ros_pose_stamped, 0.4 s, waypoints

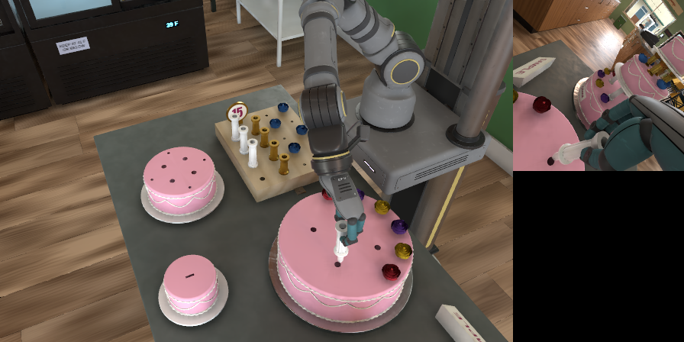R 414 338 967, 0 0 -100, 13 99 0, 10, tips 13 26 104, 20 46 105, 6 50 105. Base. Camera 733 697 1571, -29 -65 -70, -91 42 -2
pose: {position: {x: 0.4137, y: 0.3380, z: 0.9674}, orientation: {x: -0.066, y: -0.998, z: 0.000, w: 0.000}}
gripper: {position: 0.0096}
thumb: {thumb_x: 0.0127, thumb_y: 0.0261, thumb_z: 0.1038}
index: {index_x: 0.0200, index_y: 0.0463, index_z: 0.1052}
middle: {middle_x: 0.0058, middle_y: 0.0503, middle_z: 0.1051}
base: {forward: 0.0000, left: 0.0000, turn_left: 0.000}

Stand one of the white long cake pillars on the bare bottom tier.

pose: {position: {x: 0.4155, y: 0.3367, z: 0.9639}, orientation: {x: -0.066, y: -0.998, z: 0.000, w: 0.000}}
gripper: {position: 0.0000}
thumb: {thumb_x: 0.0137, thumb_y: 0.0421, thumb_z: 0.0988}
index: {index_x: 0.0180, index_y: 0.0393, index_z: 0.1022}
middle: {middle_x: 0.0048, middle_y: 0.0413, middle_z: 0.1011}
base: {forward: 0.0001, left: -0.0004, turn_left: 0.000}
